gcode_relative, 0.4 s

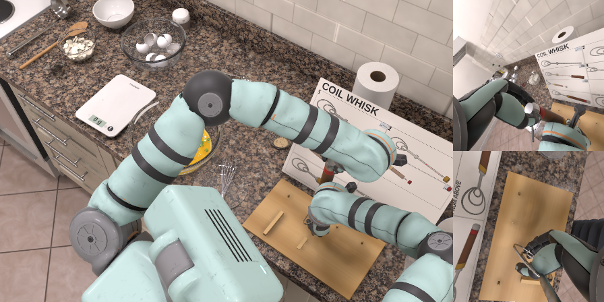R 458 18 71, 44 63 -64, -38 -52 -77, 24, tips 15 25 104, 18 64 107, 5 59 108. L 450 -3 333, 1 3 -100, -56 -83 -3, 20, tips 13 -24 104, 18 -56 105, 3 -57 105. Base. Camera -136 -192 1197, 45 37 -81, 61 -79 -2

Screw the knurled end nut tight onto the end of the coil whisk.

T1 G91 G1 X0.1 Y-0.4 Z0.0 A0.0 B0.0 C0.0 S9.2
T2 G91 G1 X-0.4 Y-1.0 Z-0.5 A-0.1 B1.2 C-33.7 S3.7
T2 M100 (thumb) 0.3 -1.4 -0.7
T2 M100 (index) 0.1 2.2 -0.8
T2 M100 (middle) -0.8 2.3 0.1
